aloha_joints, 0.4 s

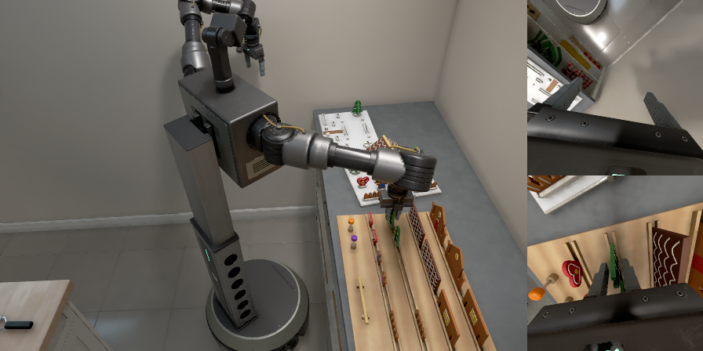R joints 89 60 -121 106 -59 -8 -100, 426 -439 61, -1 0 -100, 80 -60 0, 24. L joints -31 130 25 114 -64 25 139, 440 455 333, 0 0 -100, 0 100 0, 110. Torso joints 904. Base. Camera -427 -1013 1189, 37 64 -67, 82 -57 -10
[-0.541, 2.265, 0.428, 1.982, -1.115, 0.438, 2.420, 1.00, 1.554, 1.046, -2.119, 1.842, -1.031, -0.147, -1.746, 0.22, 0.904, 0.000, 0.000, 0.000]

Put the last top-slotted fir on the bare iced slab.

[-0.541, 2.265, 0.428, 1.982, -1.115, 0.438, 2.420, 1.00, 1.556, 1.044, -2.120, 1.846, -1.035, -0.156, -1.740, 0.18, 0.904, 0.000, 0.000, 0.000]
